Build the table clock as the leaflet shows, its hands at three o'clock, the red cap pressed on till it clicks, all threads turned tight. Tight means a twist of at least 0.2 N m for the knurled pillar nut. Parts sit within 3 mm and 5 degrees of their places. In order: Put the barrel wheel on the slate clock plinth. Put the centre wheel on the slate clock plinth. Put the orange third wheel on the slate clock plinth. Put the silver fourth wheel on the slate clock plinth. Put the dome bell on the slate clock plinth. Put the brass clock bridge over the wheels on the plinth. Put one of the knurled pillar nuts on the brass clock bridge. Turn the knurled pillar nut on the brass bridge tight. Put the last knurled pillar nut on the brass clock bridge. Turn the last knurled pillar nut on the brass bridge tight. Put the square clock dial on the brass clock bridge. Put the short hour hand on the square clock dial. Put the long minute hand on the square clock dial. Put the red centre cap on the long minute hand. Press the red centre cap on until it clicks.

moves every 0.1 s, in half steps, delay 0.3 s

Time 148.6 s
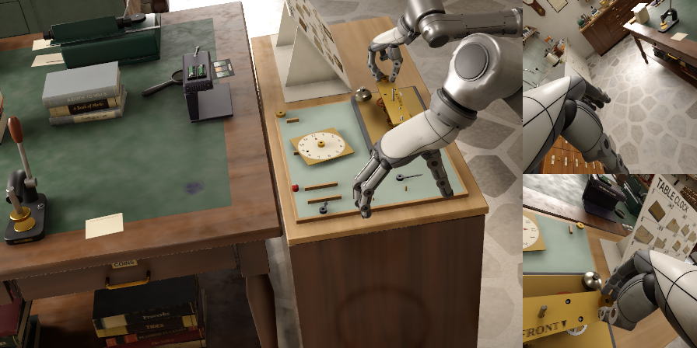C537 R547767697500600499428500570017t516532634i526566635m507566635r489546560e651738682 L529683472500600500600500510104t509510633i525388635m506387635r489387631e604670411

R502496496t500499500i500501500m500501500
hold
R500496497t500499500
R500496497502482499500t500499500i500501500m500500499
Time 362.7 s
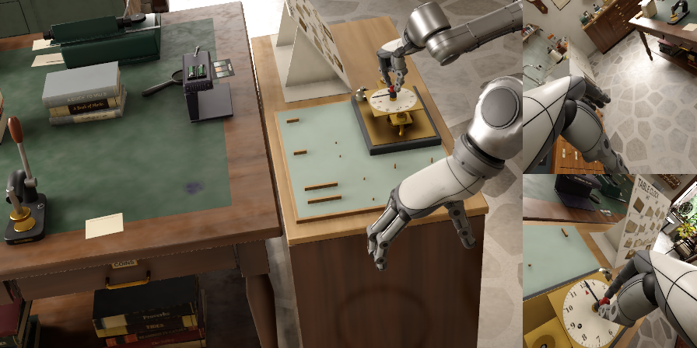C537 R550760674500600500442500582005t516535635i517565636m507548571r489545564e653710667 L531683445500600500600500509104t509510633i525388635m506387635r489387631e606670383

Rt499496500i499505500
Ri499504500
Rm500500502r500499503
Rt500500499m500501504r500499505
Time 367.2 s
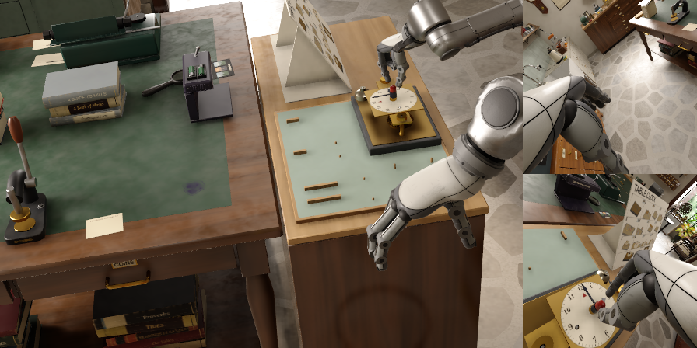C537 R550757674500600500442500582010t515531634i516569636m507547580r489544571e653709668 L531683445500600500600500509104t509510633i525388635m506387635r489387631e606670383

R503500498
hold
Rt500501500i500497500
Rt501505500i501494500
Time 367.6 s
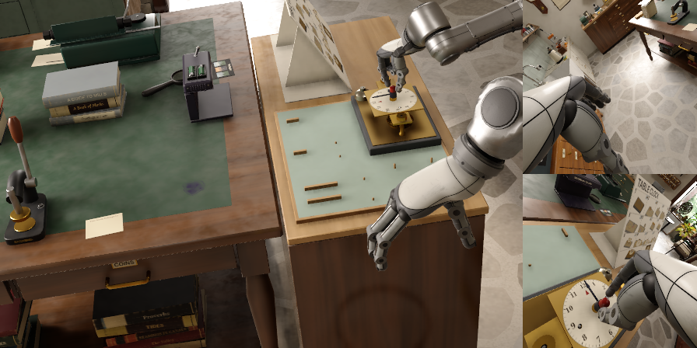C537 R550760674500600500443500582010t515532634i516569636m507547580r489544571e653709668 L531683445500600500600500509104t509510633i525388635m506387635r489387631e606670383

Ri501494500
Rt501504500i501494500
Rt501504500i500499499
Rt500503499i500494498
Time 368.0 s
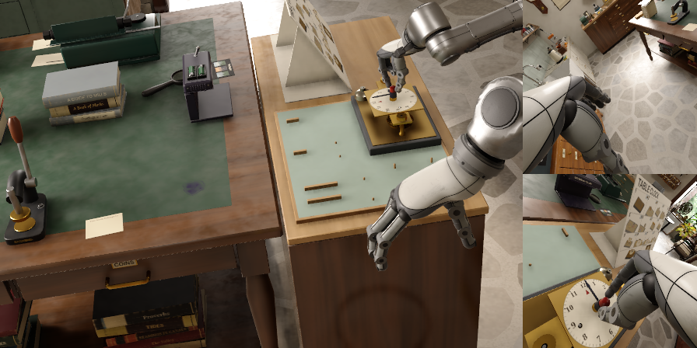C537 R550760674500600500443500582005t516535634i517565636m507547580r489544571e653709668 L531683445500600500600500509104t509510633i525388635m506387635r489387631e606670383

Rt500504499i501493498m500500497r500500497
R502494499t500505498i501492498
R502492499t500505499m500500496r500500497
R503490498m500500497r500500497
R503490498i501494498m500500497
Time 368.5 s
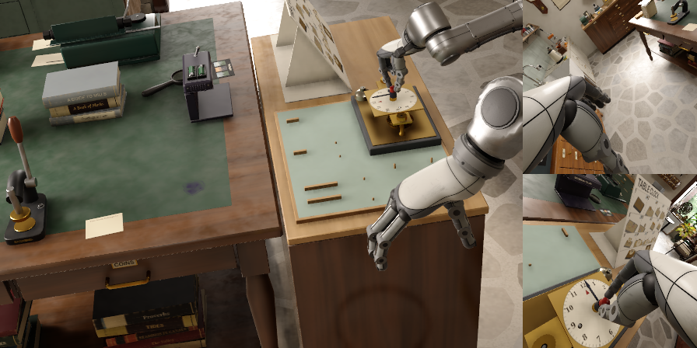C537 R550760674500600500442500582003t516536634i517564636m507547578r489544569e653709668 L531683445500600500600500509104t509510633i525388635m506387635r489387631e606670383

hold
Rt500502499i501497499m500500498r500501498
hold
Ri500498500
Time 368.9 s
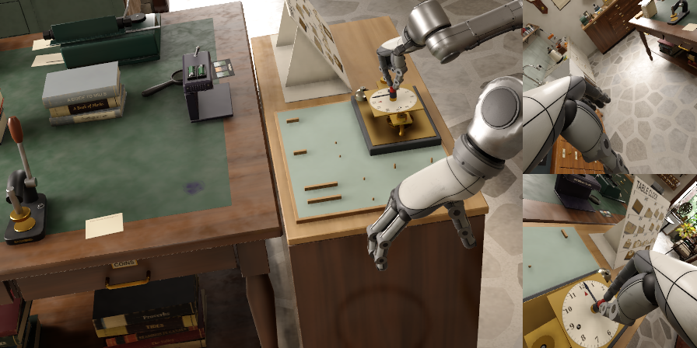C537 R550759674500600501442500582000t517540633i518559634m507547573r489544565e653709668 L531683445500600500600500509104t509510633i525388635m506387635r489387631e606670383

hold
Ri500499500
Rt500499500i500500499
Ri500501499
Rt500498501i500502500
Rt500498500
Rt500496500i500504500
Rt499493500i499509500m500500502r500499502
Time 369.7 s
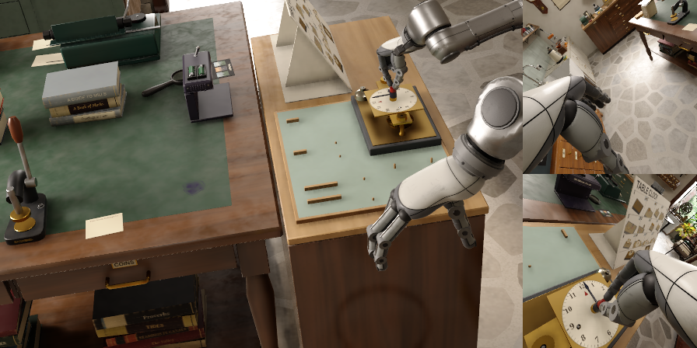C537 R550759674500600500442500582000t517539633i518560634m507547573r489545564e653709668 L531683445500600500600500509104t509510633i525388635m506387635r489387631e606670383

Rt499494501i498511501m500499504r500499505
Rt499495501i498507501m500500506r500499505
Rm500499504r500500504
Rm500500502
Rm500500502r500500502
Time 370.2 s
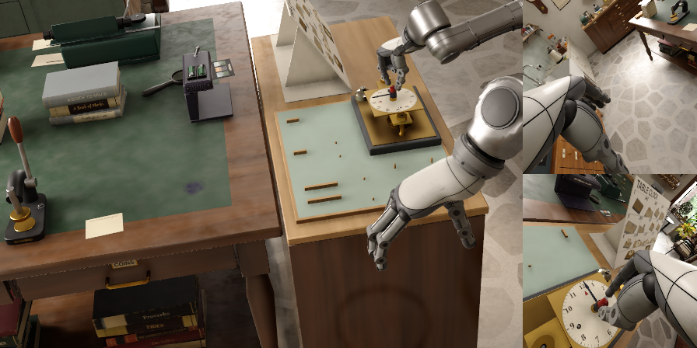C537 R550759674500600500442500582010t516532634i516571635m507547577r489544569e653709668 L531683445500600500600500509104t509510633i525388635m506387635r489387631e606670383

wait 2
R502498499500492500500t499496500i500504500
R502498499500482500500t499493500i500507500
R503500498500478500500
R503500498498478501500
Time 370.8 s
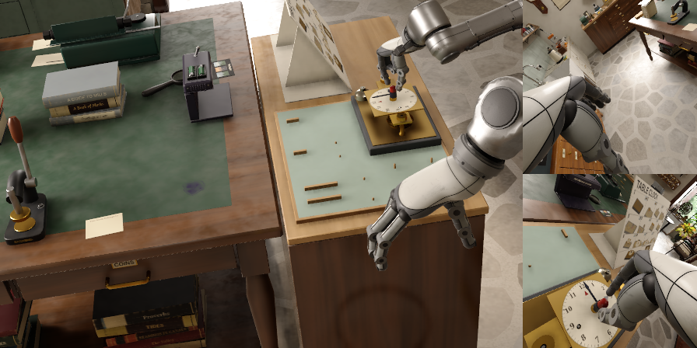C537 R550759674500600500440500580012t515530634i516572635m507547580r489544571e654708668 L531683445500600500600500509104t509510633i525388635m506387635r489387631e606670383

R502504499498482501500
R502512499501488502500
R502520499501494502500
R502524499500498500500
